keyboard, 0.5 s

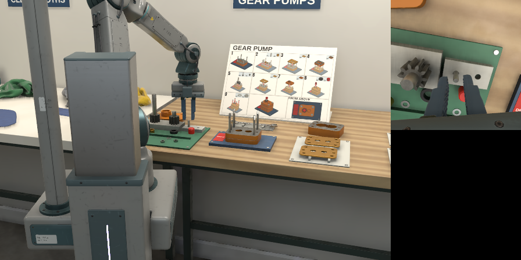R -27 441 1518, 0 100 0, 100 0 -6, 19. Camera 492, 0 31 95, 100 1 0

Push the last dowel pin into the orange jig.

> f12 x19
